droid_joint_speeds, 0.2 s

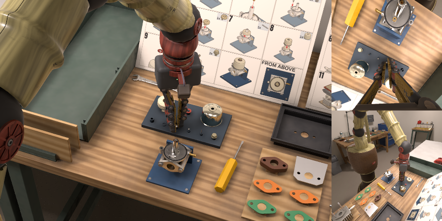R joints 13 33 27 77 0 42 -37, 668 -149 32, 0 -1 -100, -41 91 -1, 6. Torso joints 245. Base. Camera -183 -324 947, 68 16 -71, 25 -97 2

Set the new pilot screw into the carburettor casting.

[0.01, -0.25, -0.02, 0.17, 0.00, 0.10, -0.14, 1.00, 0.000, 0.000, 0.000, 0.00]
